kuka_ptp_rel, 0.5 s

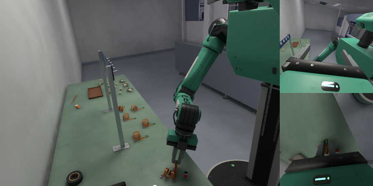R joints 34 7 -52 93 18 -100 -3, 576 -1 38, 27 -4 -96, -79 57 -24, 14. L joints 65 29 -26 116 -46 70 -26, 397 51 610, -43 -90 -10, -90 44 -1, 110. Torso joints 705. Camera 915 474 596, -38 -84 -39, -89 45 -11

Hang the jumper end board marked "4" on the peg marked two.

R: PTP_REL {A1 4.03, A2 5.04, A3 -5.43, A4 11.93, A5 -3.59, A6 -0.42, A7 -8.33}
R: GRIP(0.4)
